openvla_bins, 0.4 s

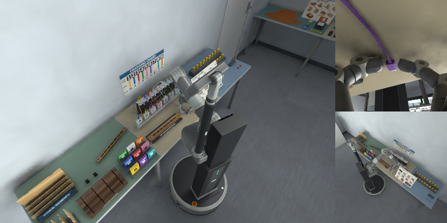R 184 2 1875, 18 88 44, 96 -25 10, 22, tips 0 -24 158, 30 121 160, 0 21 160, -30 114 166. Base. Camera 1442, 0 -65 -76

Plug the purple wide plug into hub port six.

128 129 128 129 111 104 38 128 128 128 128 128 128 128 128 128 128 133 124 128 128 128
